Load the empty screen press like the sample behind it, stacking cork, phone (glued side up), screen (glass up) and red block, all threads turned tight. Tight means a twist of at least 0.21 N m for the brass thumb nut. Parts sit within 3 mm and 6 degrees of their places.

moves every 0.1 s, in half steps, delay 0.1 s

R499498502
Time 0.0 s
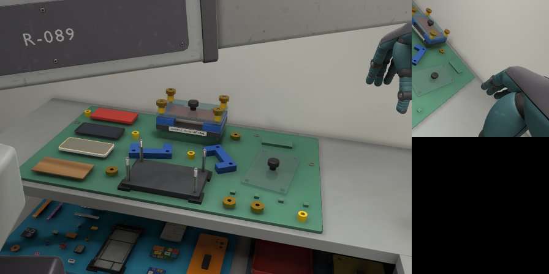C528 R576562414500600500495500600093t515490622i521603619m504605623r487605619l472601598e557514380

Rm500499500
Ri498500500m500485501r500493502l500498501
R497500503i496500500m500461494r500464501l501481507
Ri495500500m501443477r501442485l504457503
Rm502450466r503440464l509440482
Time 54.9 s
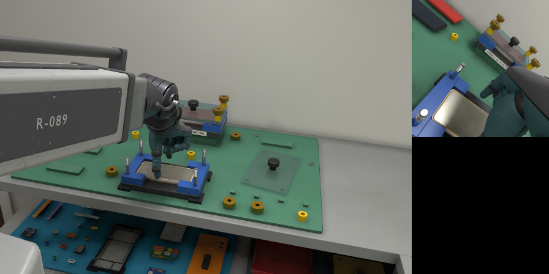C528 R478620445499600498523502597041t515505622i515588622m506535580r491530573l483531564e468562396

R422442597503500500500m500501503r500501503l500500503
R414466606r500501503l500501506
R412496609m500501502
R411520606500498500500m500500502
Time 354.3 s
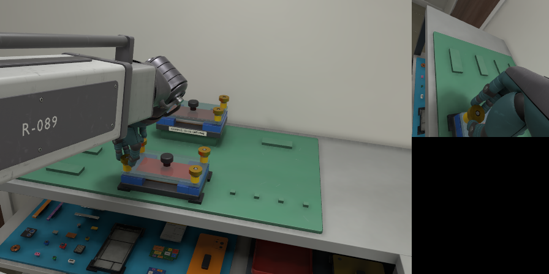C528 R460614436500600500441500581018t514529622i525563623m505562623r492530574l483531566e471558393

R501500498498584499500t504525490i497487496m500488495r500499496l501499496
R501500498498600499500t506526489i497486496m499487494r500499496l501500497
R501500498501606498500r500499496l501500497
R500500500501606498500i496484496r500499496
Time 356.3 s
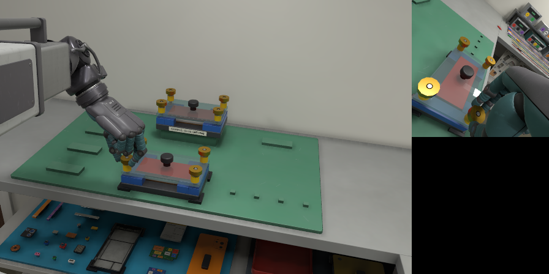C528 R461614435500600502593500463018t512529621i523562623m506562623r492528565l483531557e433558417

hold
R500498500500504500500
Rt511526489m500486493
Rt510525490m500487494
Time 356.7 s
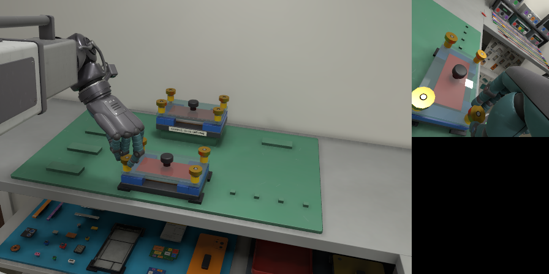C528 R461614435500600501586500449018t511529621i523562623m506563623r492529565l483531557e435558421

R500500503t505512496i499494498m500494497r500500499
R500500503t499500500i499500500m499500500r500499500l500500499
Ri500501500m499500500r499500500l500500499
Rt500499500m499500500r500501500l500500501
Ri500501500m500501500r500501500l500500501
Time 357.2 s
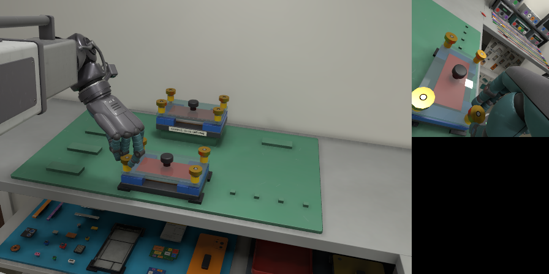C528 R461614435500600501586500449021t510528622i523564623m506564623r492528565l483531556e435558421

Rt501499500i500501500m500501500
R510486498500492500500t501495500i500506500m500506500r500500501l500500502
R525462495500480500500t503493500i500511499m500510499r499500506l500501505
R549448489499460502500t504491500i500511500m500511499r499501507l500500506
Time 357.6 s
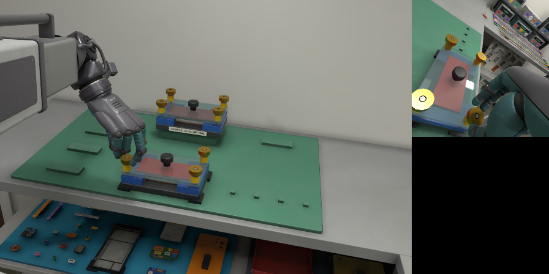C528 R462612435500600501588500452029t511524622i524568623m506568624r492529566l483531558e435558421

R571448485497438500500r499501506l500501509
R585464481498426499500t502497500r500502505l500500505
R591484480500422500500t501500500r500501503
R585502481501426498500r500501503l500501502
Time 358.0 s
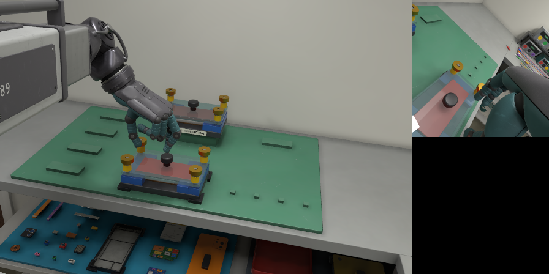C528 R477603432499600500600501496045t515517622i524577623m506578623r491531575l482531565e445549407

R575514483501434498500l500501502
R564522486501444498500r500500502l500501505
R554526489500454497500
R538524493501468498500l500500502
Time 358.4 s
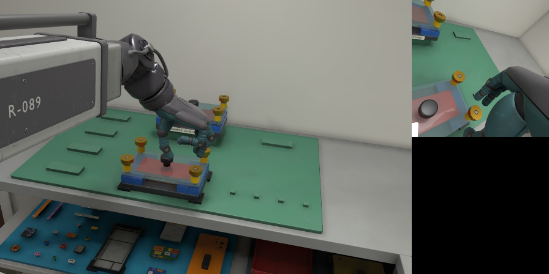C528 R492606428499600500592501540044t515518622i524577623m506578623r491531578l482532569e460550392

R522520495501480498500l500500501
R513514498501490498500
R506506500500496500500
hold
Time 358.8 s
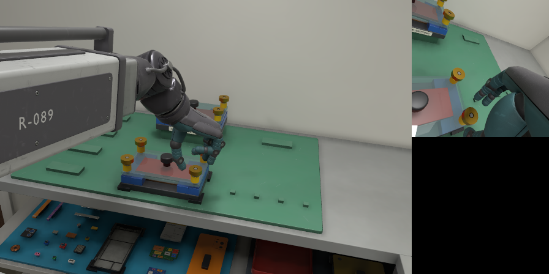C528 R496609427500600500585500552044t515518622i524577623m506578623r491531578l482532570e466553387

hold
R499512504500498500500t500501500i500497500m500499500
R499524504500496500500t500504500i500494500m500496500
R499524504i500494500
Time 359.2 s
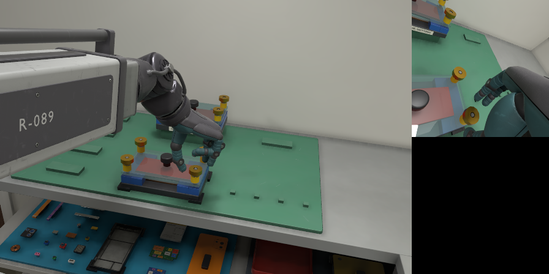C528 R496610427500600500585500553044t515518622i524576623m506578623r491531578l482532570e467554387

R500518503t500504500i500493500m500496500
R502510501t500503500i500494500m500496500
Rt500503500i500493500m500496500
Rt500504500i500493499m500496500
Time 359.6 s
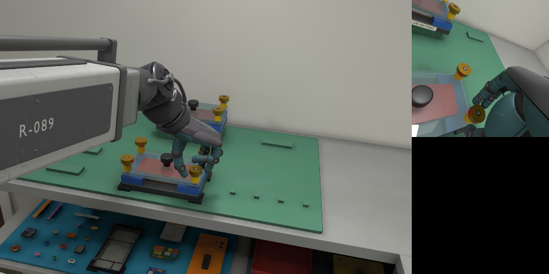C528 R496614428500600500584500554033t515522622i524568623m506572623r491531578l482532570e467557387

Rt500504500i500494499m500496500
Rt500504500i500499500m500496500
Rt500504500m500496500
R499500502t500504500m500496500
Rt500504500m501500500
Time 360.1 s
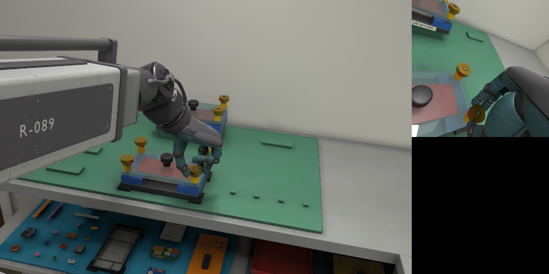C528 R496614428500600500584500554022t515528622i524565623m506566623r491531578l482532570e467557387

Rt500505499i499495499m500498499
Rt501515495i498489498m500492497r500499496l501500498
Rt502522491i498486496m499488495l501499496
Rt502517493i498489497m500490496r500499496l502499496
R500500500500502500500t502518493i498489497m500490496r500499496l502499496
R500500500500514500500t502518494r500499496l501499496
R500500500500526500500r500499496l501499496
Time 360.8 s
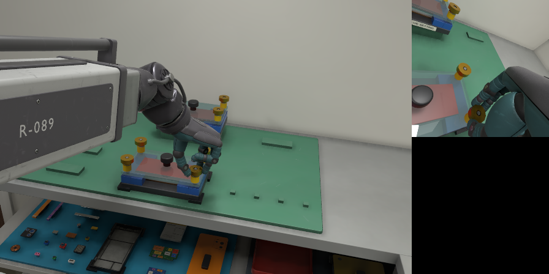C528 R496614428500600500584500554019t515530621i524563623m506565622r492530574l483531565e467558387

R499500502500532500500t502521492i498487497m499489496r500499496l501499496
R499500502500532500500t502518494i498489498m499490497r500499496
R500500500500534500500t503519493i498488497m499489496r500499496l500500498
R500500500498534499500t504522492i498487497m500487495r500499496
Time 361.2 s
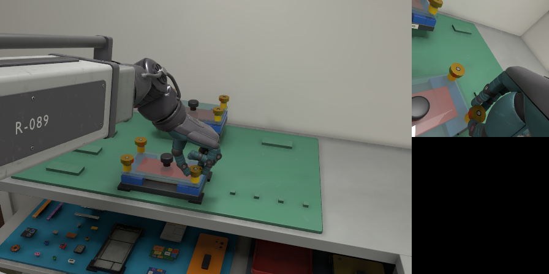C528 R496614428500600500594500535018t514530621i524562623m506565623r492529570l484530560e464558391

R500500500498534499500t505524490i497486496m500486494r500500496l500501499
R500500500500532500500t504522492i497487497m500488495l500501499
R500500500500532500500t505523491m499487495r500500497l500501499
R500500500499534502500t505524490i497486496r500500497
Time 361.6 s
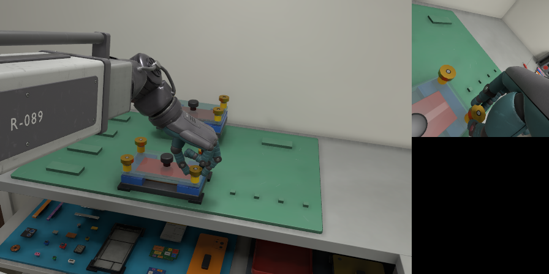C528 R496614428500600501599499511018t514530622i524562623m506565623r492528566l483530558e463558397

R499500502499534502500t505526489m499486494
R499500502500532500500i497485496
R500500500500532500500t505523491i498486496m500488495r500501498
R500500500499534502500t506525489i497485495m501486494
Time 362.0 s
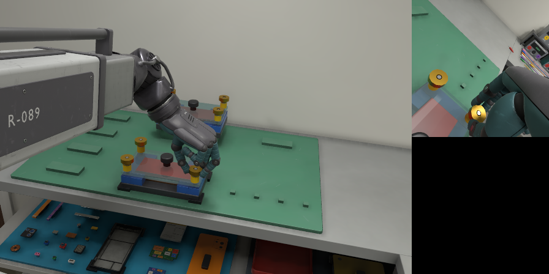C528 R496614428500600501599500486018t514531621i524563623m505564623r492528565l483531557e462558404

R500500500499534502500i497486496
R500498500500532500500
R499498502500528500500
R499500502498522499500
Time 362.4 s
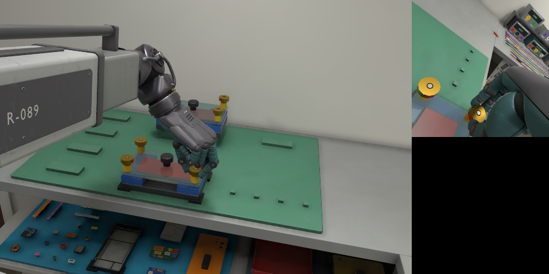C528 R496614428500600501593500463017t514531621i525562623m506564622r492529564l483531556e463558411

R500500500499518502500
R500498500499518502500
R500498500500520500500
R500500500500520500500t508525489i496484495
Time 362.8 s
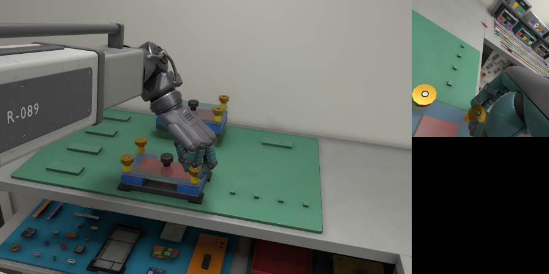C528 R496614428500600500586500450017t513531621i525562623m506565623r492529564l483531556e465558415

R500498500500520500500
R500498500500520500500
R499500502500520500500
R499498502499518502500
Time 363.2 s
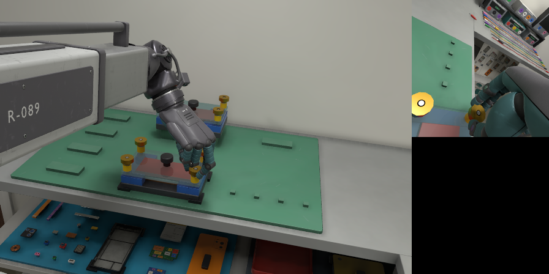C528 R497614428500600500578500438017t513531621i525562623m506565623r492529564l483531556e466559418

R500498500499514502500
R500500500500510500500t509525489
R497498500500508500500
R497498500500506500500
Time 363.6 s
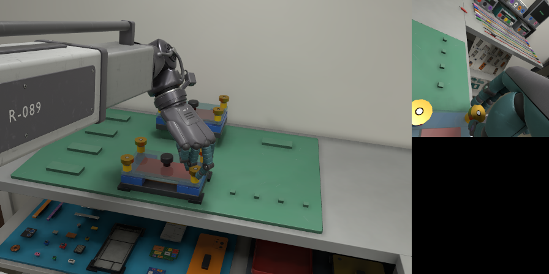C528 R497614428500600500572500430017t513531621i525562623m506565623r492529564l483531556e468559421

R499500502500506500500
R500498500500508500500
R500498500500508500500
R499500502500508500500t510526489
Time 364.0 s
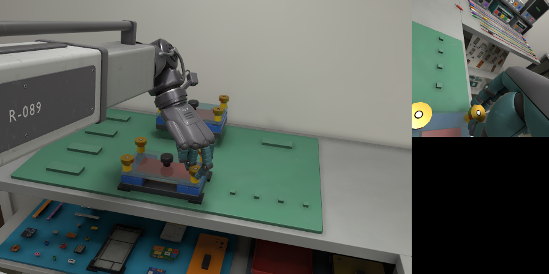C528 R497614428500600500568500427017t514531621i525562623m506565623r492529564l483531556e468559422

R499498502500506500500
R499498502500506500500
R499500502500508500500
R500498500500508500500
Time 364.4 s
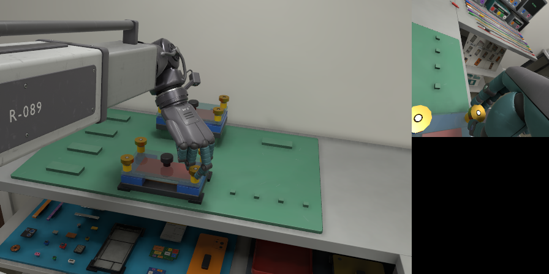C528 R497614428500600500566500425017t514531621i525562623m506565623r492529564l483531556e469559423

hold
hold
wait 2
Rt511526489
hold
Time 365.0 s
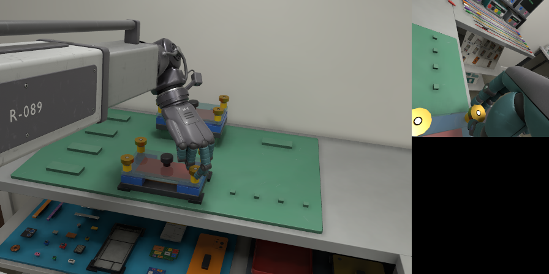C528 R497614428500600500563500422017t514531621i525562623m506565623r492529564l483531556e470559423

hold
Rt505514495i498492498m499493497r500500499
Rt499500500i500499500m500501500r500500501l501500500
Rt499500500i500501500r499500500l499500500
Rt500499500r500500499l499500500
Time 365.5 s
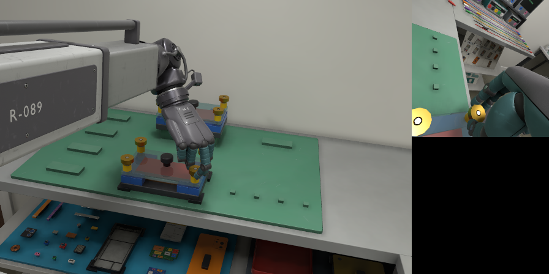C528 R497614428500600500563500422019t515530622i525563623m506565623r493529564l483531556e470559423

Ri499501500m500500499r500500499l500500501
R497496500500498500500t501499500i500501500m500501500l501500500
R490476502500488500500t501496500i500505500m500505500r500500501l501500501
R478456505500474500500t501492499i499509499m500508500r499501507l500500506
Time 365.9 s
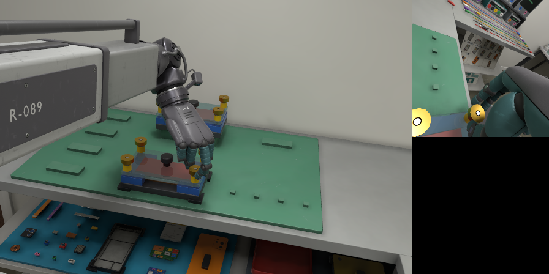C528 R496614428500600500563500422023t514528622i525566623m506567622r492529564l482531557e469558423

R461458509500452500500t500490500i498513498m500510500r499501506l500499507
R450472512500434500500t500493500i499508499l500501507
R441486513500424500500i499503500m500503500r500501503l500501504
R441496513500422500500t500499500i500499501r500501503
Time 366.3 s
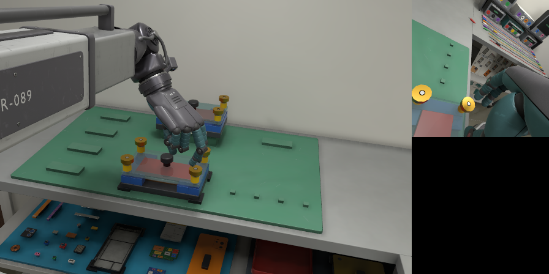C528 R489606429500600500585500447044t515519622i524578622m506577623r492530571l482530563e459552417

R441502513500422500500r500501503l500501502
R441506513500422500500r500501503l500501502
R440508515502422501500r500501503l500501502
R443510514502426501500r500500503l500501505
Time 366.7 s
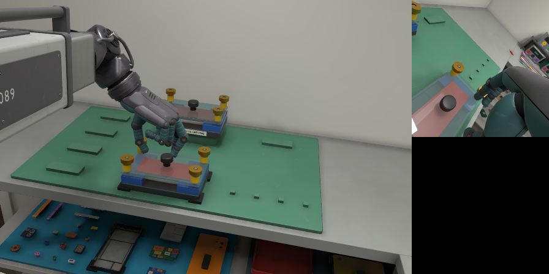C528 R476606432501600500600499502044t515518622i524577623m506578623r492531575l482532566e446551403

R447510513502432501500
R454510511502440501500l500500503
R464508508502450501500
R472508508502462501500
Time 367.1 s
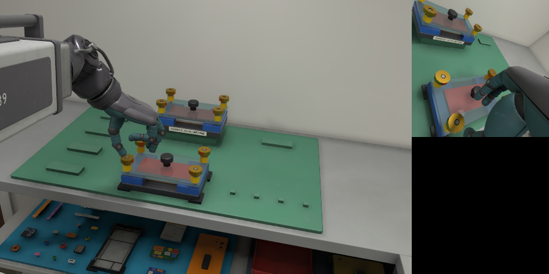C528 R465607434501600500587500550044t515518622i524577623m506578623r492531578l482532570e441552393

R481508507500474503500
R489508507499484502500
R497506503500492500500
hold
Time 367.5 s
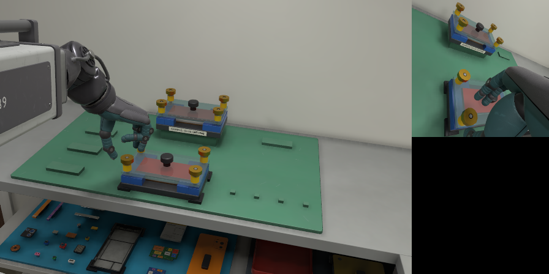C528 R460609435500600500574500567044t515518622i524577623m506578623r492531578l482532570e440553390

R500500500
hold
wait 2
R502502501
R503504503
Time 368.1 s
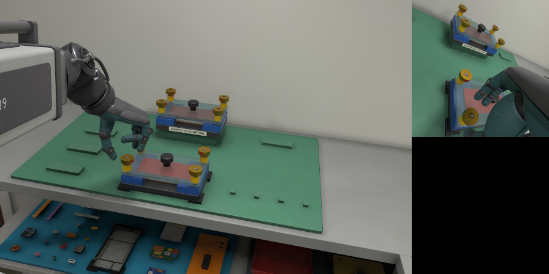C528 R460609435500600500573500568044t515518622i524577623m506578623r492531578l482532570e440553389

hold
hold
hold
R499512502t500503500i500496500m500497500
R499522502t500504500i500495500m500495500
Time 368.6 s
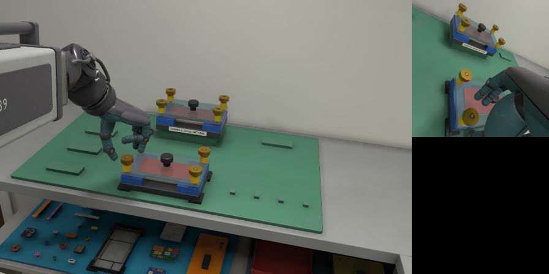C528 R460609435500600500573500568044t515518622i524577623m506578623r492531578l482532570e441554390

R502522501t500504500i500495500
R502516501t500504500i500495500m500495500
R502510501499500502500t500503500i500495500m500496500
Rt500503500i500495500m500496500
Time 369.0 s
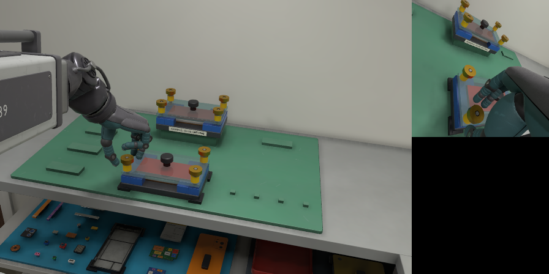C528 R460613435500600500573500568034t515522622i524571623m506572623r492531578l482532570e441557390

Rt500504500i500495500m500496500
Rt500504500i500495500m500496500
Rt500504500i500495499m500496500
Rt500504500i499499500m500498500
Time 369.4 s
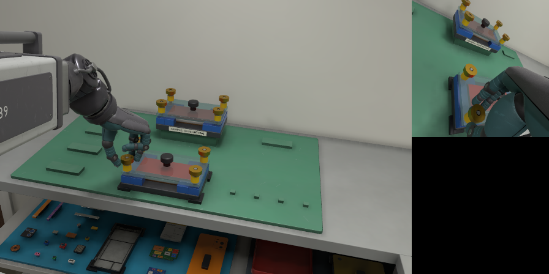C528 R460614435500600500573500568025t515526622i524565623m506567623r492531578l482532570e441557390

Rt500504500m500501500
Rt500501500m500499500
Rt501509497i499493499m500493498r500500498l501500499
Rt502519493i499488497m499488496r500499496l501499496
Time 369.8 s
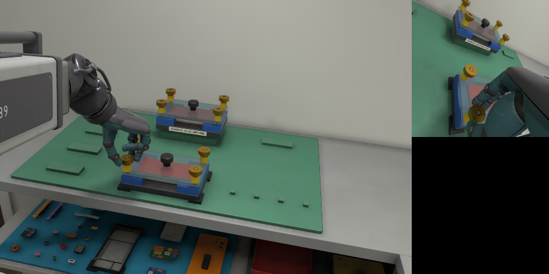C528 R460614435500600500573500568021t515529622i524565623m506566623r492531578l482532570e441557390

Rt503525490i498485496m499485494l502499496
Rr500499496l502499496
R500500500500502500500t503525490i498485496m500485494r500499496l502500496
R500500500500512500500r500499496l501499496
R500500500500526500500r500499496l501499496
R499500502500532500500t502525489i497486496r500499496l500499496
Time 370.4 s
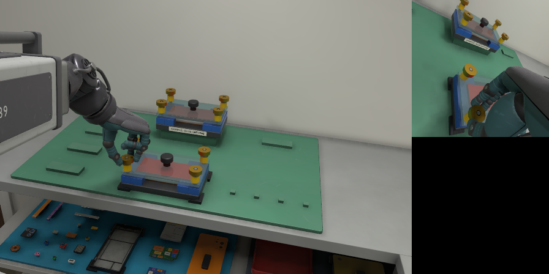C528 R460614435500600500576500566018t515531622i525563623m507565623r492530572l484531563e440557390

R500500500500534500500r500499496
R500500500500534500500t504525489r500499496
R500500500500534500500r500499496l500501499
R502500501500534500500
